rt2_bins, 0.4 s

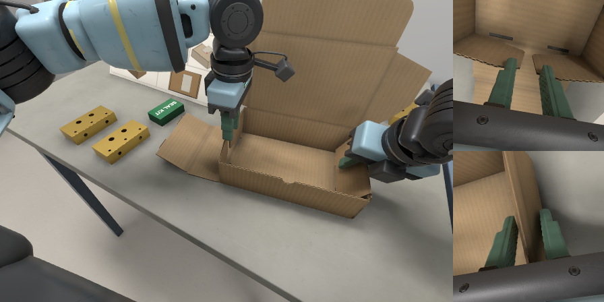R 545 -122 45, 40 16 -90, 0 -98 -18, 27. L 535 128 79, 1 1 -100, -100 0 -1, 27. Base. Head 19 47. Camera 209 25 377, 65 22 -73, 32 -95 0

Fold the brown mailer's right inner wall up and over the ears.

0 131 122 117 80 102 128 255 128 128 128 128 128 128 185 128 128 128 128 128
